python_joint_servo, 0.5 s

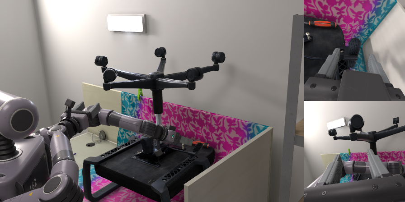R joints 111 12 -76 117 19 -39 -88, 321 173 643, 35 92 17, 94 -35 -1, 57. L joints 106 40 -110 75 -135 60 -89, 699 367 389, 79 38 -49, 52 -84 18, 64. Torso joints 425. Camera 562 -1002 1027, 0 95 -30, 100 -1 -5
right.servo_j([1.943, 0.211, -1.323, 2.034, 0.339, -0.679, -1.529])
right.gripper.move(0.057)
left.servo_j([1.848, 0.695, -1.912, 1.314, -2.353, 1.042, -1.560])
left.gripper.move(0.064)
torso.move(0.425)

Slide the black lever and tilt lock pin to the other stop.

finish()
